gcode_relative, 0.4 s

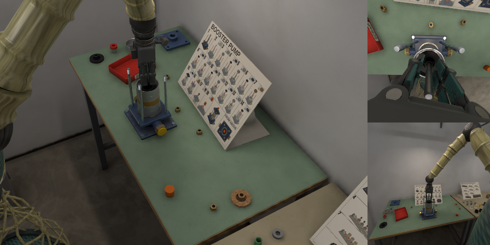R 655 -274 213, -1 0 -100, -71 -70 0, 30. Base. Camera -225 -954 1112, 60 36 -71, 52 -86 0

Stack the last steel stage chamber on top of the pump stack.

G91 G1 X0.0 Y1.0 Z61.3 A0.1 B-0.1 C0.0 S30.5
